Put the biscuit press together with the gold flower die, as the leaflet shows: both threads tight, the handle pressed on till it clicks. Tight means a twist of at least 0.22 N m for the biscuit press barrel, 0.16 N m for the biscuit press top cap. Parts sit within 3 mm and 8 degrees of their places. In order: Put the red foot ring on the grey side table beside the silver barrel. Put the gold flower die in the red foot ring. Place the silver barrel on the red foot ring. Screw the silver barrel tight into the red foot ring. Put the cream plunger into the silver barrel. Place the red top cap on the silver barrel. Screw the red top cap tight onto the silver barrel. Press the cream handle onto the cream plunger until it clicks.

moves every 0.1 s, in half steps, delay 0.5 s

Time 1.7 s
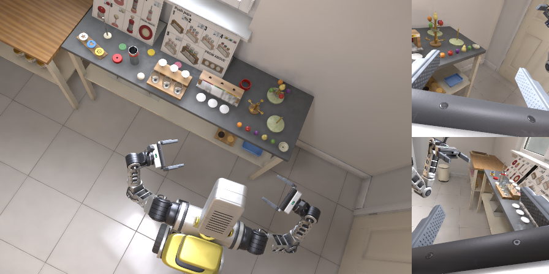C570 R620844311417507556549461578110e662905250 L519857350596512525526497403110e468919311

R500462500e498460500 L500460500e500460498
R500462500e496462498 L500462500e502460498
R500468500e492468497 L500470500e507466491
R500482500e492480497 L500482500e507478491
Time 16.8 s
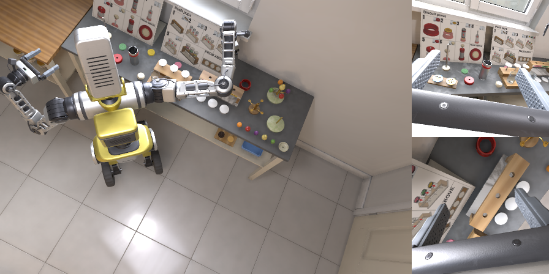C570 R587860488528596495527487405094e564822421 L364840451565512575575497434110e345901390

R538612500505518492503
R516620502502508496500
R504624500502502500495
R500624500
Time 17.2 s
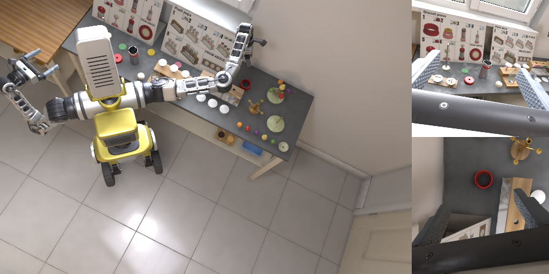C570 R613868487536593489478497402092e563824428 L364840451565512575575497434110e345901390

R498618500
R498610502
R500588502
R500558500
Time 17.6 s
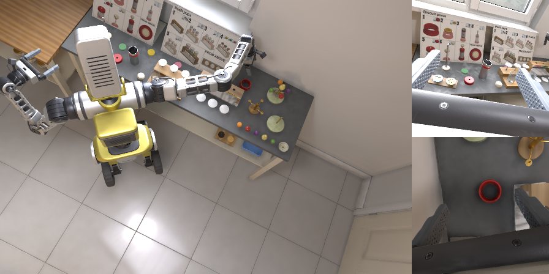C570 R618893487537592488469500405091e563828432 L364840451565512575575497434110e345901390

R500530500
R498512500
hold
hold
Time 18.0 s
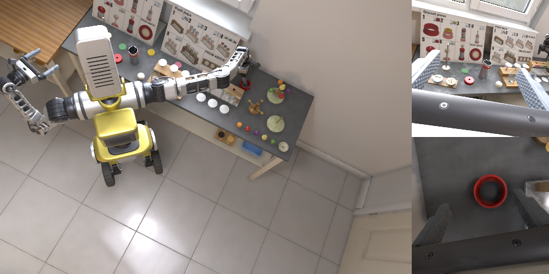C570 R618914487537592488469500405090e563834437 L364840451565512575575497434110e345901390

hold
R499500492
R496506483
R500518478
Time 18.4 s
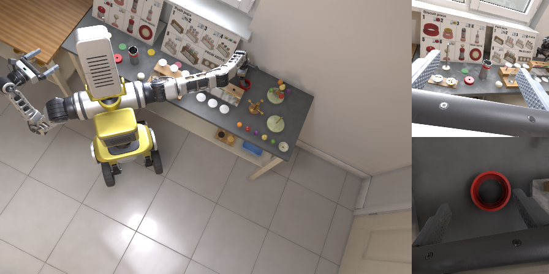C570 R618920487537592488470500405090e562837440 L364840451565512575575497434110e345901390

R506532478500500498494
R512538485
R513536491498500500491
R510526497
R506518499
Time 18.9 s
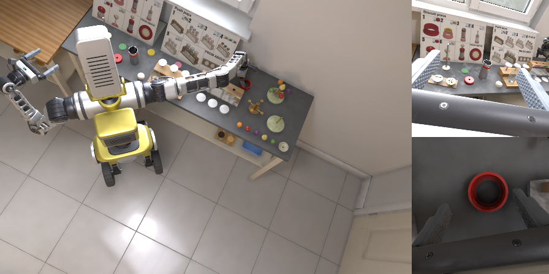C570 R618920486537592488470500405090e562836439 L364840451565512575575497434110e345901390

hold
hold
hold
R502500500502500500475
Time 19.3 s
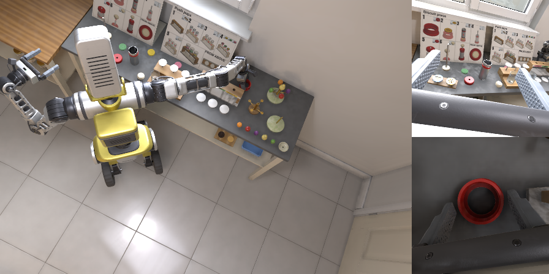C570 R620927482538592488470500405076e562839440 L364840451565512575575497434110e345901390

hold
R500500500500500500500
hold
hold
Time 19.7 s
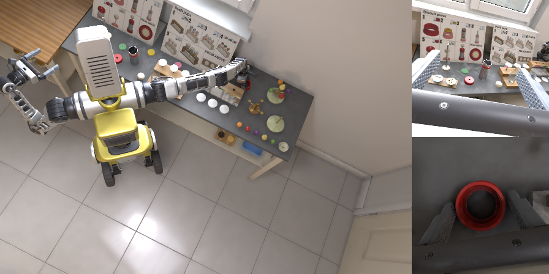C570 R621930482538592488470500405076e561841442 L364840451565512575575497434110e345901390

hold
R500484500 L505510509499500506500
R500466500 L512524521496502516493
R500440500 L520544538495504528500
R500418500 L527560555494506540489
